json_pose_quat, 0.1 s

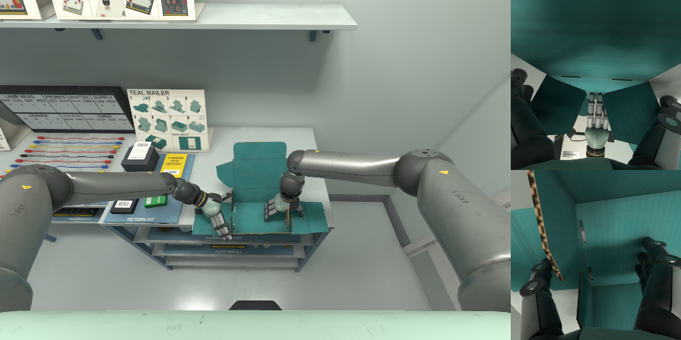R 501 -112 868, 1 1 -100, 1 100 1, 125, tips 0 -74 145, 23 71 147, 0 69 147, -23 69 147. L 493 86 875, -7 -72 -69, 100 -8 -2, 126, tips 0 99 128, 23 -95 133, 0 -94 134, -23 -106 126. Base. Head 0 52. Camera 129 3 1640, 61 0 -79, 0 -100 0
{"right": {"position": [0.501, -0.112, 0.868], "rotation": [0.003, 0.007, 1.000, 0.005], "gripper": 0.125, "thumb": [0.000, -0.074, 0.145], "index": [0.023, 0.071, 0.147], "middle": [0.000, 0.069, 0.147], "ring": [-0.023, 0.069, 0.147]}, "left": {"position": [0.493, 0.086, 0.875], "rotation": [0.259, 0.672, 0.629, -0.294], "gripper": 0.126, "thumb": [0.000, 0.099, 0.128], "index": [0.023, -0.095, 0.133], "middle": [0.000, -0.094, 0.134], "ring": [-0.023, -0.106, 0.126]}, "base": [0.000, 0.000, 0.000], "head": [0.001, 0.908]}

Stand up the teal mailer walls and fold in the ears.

{"right": {"position": [0.497, -0.112, 0.859], "rotation": [-0.001, 0.013, 1.000, 0.001], "gripper": 0.111, "thumb": [0.000, -0.068, 0.147], "index": [0.023, 0.071, 0.146], "middle": [0.000, 0.070, 0.147], "ring": [-0.023, 0.070, 0.147]}, "left": {"position": [0.494, 0.081, 0.877], "rotation": [0.261, 0.668, 0.636, -0.287], "thumb": [0.000, 0.085, 0.139], "index": [0.023, -0.084, 0.141], "middle": [0.000, -0.083, 0.141], "ring": [-0.023, -0.102, 0.128]}, "base": [0.000, 0.000, -0.001]}
